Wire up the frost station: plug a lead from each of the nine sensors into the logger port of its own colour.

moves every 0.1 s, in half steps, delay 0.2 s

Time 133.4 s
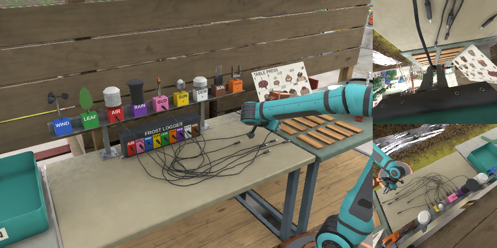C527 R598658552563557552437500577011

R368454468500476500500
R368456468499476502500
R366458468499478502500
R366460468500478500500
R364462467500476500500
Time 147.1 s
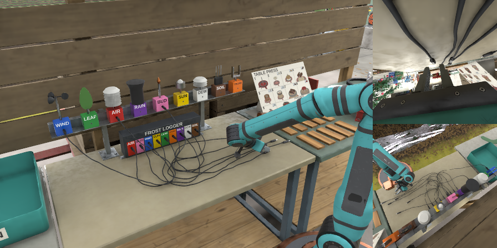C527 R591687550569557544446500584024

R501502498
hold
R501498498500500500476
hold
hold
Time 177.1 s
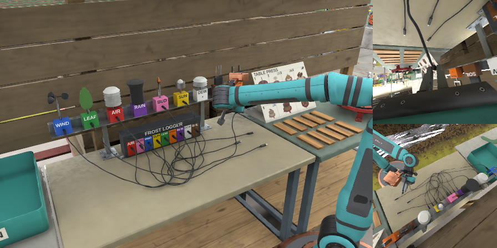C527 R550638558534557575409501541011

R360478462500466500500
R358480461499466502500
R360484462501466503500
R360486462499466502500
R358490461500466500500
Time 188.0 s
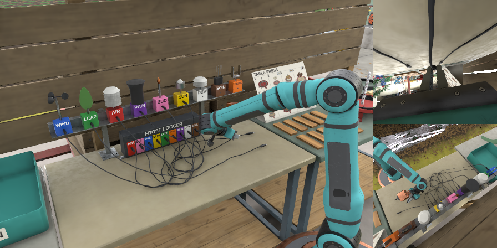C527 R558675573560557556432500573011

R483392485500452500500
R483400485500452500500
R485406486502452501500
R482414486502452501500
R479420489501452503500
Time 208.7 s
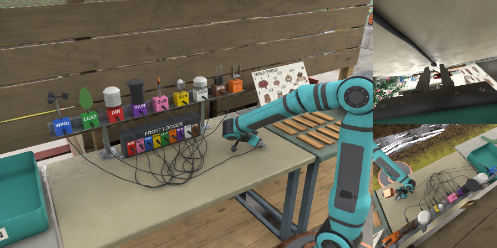C527 R590689564573557538454500589025

hold
R501498498500500500475
hold
hold
hold
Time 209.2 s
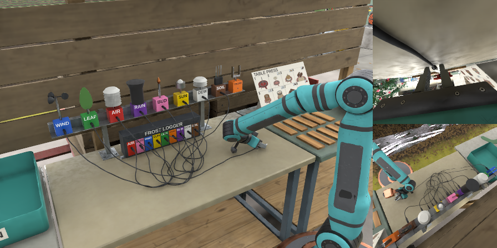C527 R590690564573557538454500589011

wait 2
R498476499500492500500
R491450500500482500500
R487416500500470500500
R481396502501462503500
R481386506502456501500
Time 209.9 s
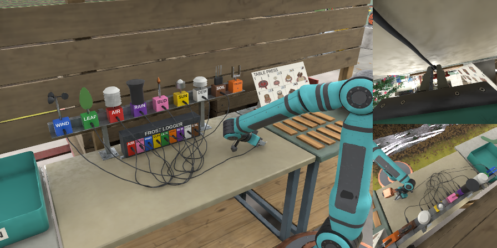C527 R589683564569557544446501584011

R481384511502454501500
R485388517500452500500
R486394522500452500500
R491400531502452501500
R493406537502452501500
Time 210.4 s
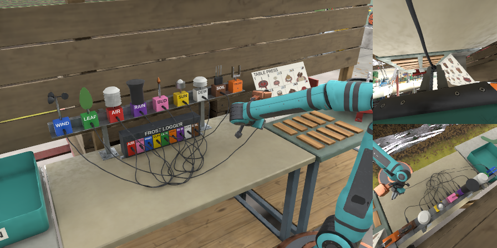C527 R585659567551558564421501562011

R494414542502452501500
R495420545502452501500
R497426550502452501500
R500434554502452501500
R501442559502452501500
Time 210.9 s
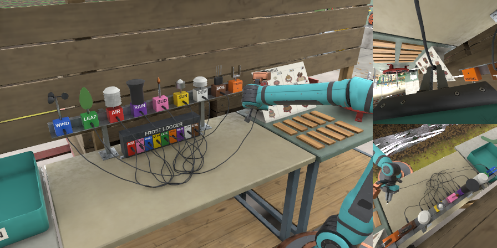C527 R583641576525558577405501531011

R501452564501452503500
R502464571501452503500
R500470574501452503500
R496482579502454501500
R488490581502456501500
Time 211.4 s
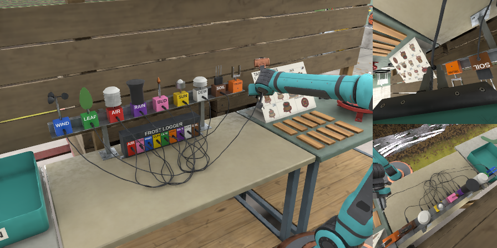C527 R583631590496558581400500495011

R480502584502460501500
R472508582502462501500
R465516581502464501500
R460522578502468501500
R461520568502472501500
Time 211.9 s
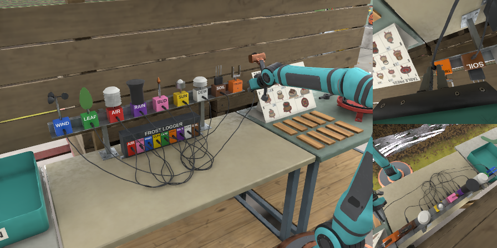C527 R578632608472558576406500465011

R469518552502480501500
R481508528502488501500
R492504512500494500500
R497498501
hold
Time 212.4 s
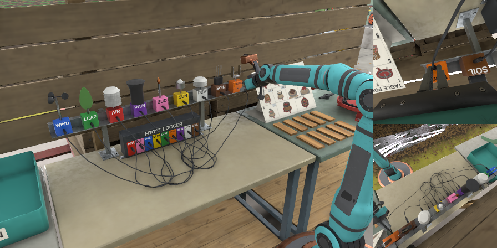C527 R572636619461557572412500453011

hold
R497496501
R495496504
R493498510
R492498516
R490498520
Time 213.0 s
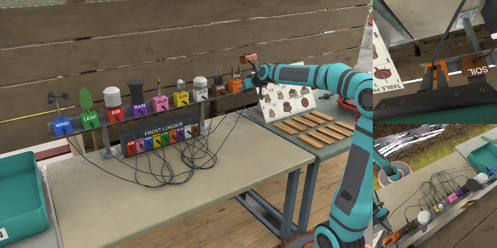C527 R571635620461558572412500452011

R488500523
R485500524
R485502524
R487502520
hold
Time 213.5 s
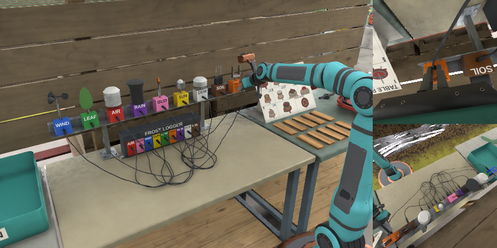C527 R570636623461558571412500452011

R495500511
R498498504
R499498502
hold
hold
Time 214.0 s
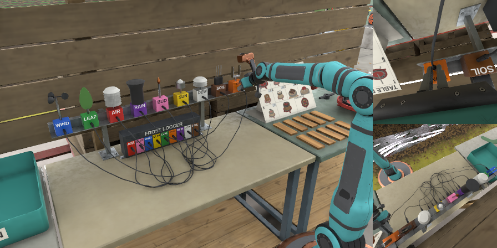C527 R570636623461559571412500452011

hold
R501496498500500500500
hold
hold
hold
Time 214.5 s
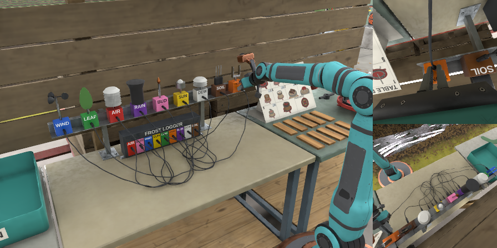C527 R570636623461559571412500452011

hold
hold
hold
hold
R502496496500500500514
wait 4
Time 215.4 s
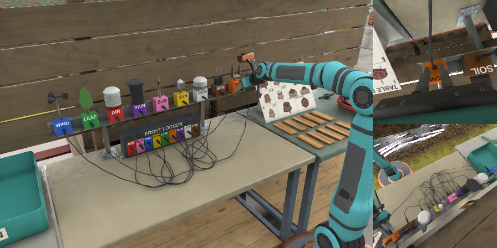C527 R570635623461559571412500452025

R507490486504500502500
R515480472
R526466444
R534454421
R533452400
R526452388500500500517
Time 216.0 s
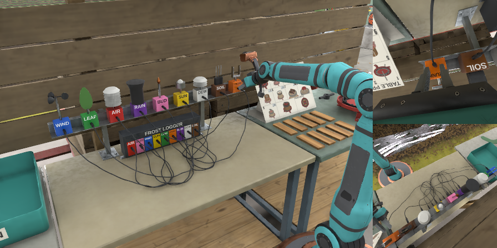C527 R574630613461557572412500452025

R508458383
R494466380500500500524
R481470378
R477474378500500500517
R472474378
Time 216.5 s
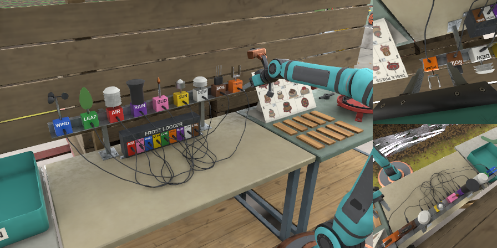C527 R575623591461557572412500452059

R472474380500500500517
R474476383
R475476391498500499517
R480480411
R484484434
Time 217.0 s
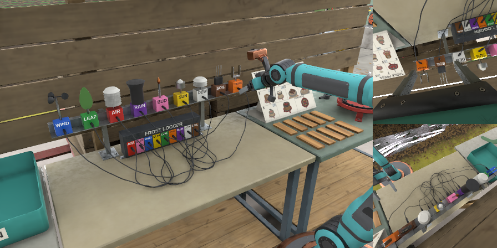C527 R569618566461557573412500453110

R492492462499498502500
R497496480
hold
hold
hold
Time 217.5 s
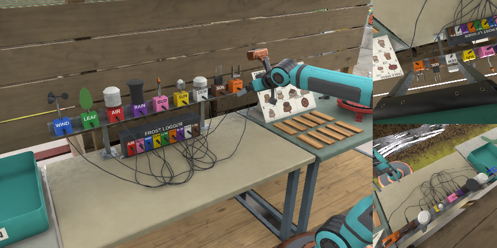C527 R568616557461557572412500452110

hold
hold
hold
hold
hold
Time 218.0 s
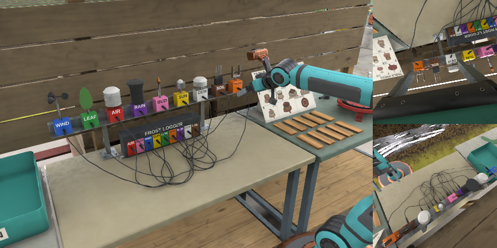C527 R567616557461557572412500452110

hold
hold
hold
hold
hold
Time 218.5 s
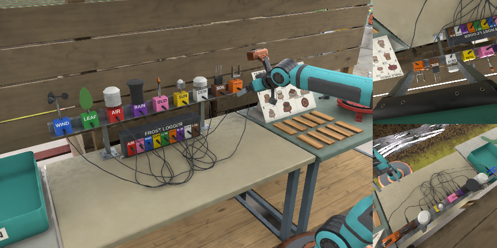C527 R567616557461557572412500452110

done
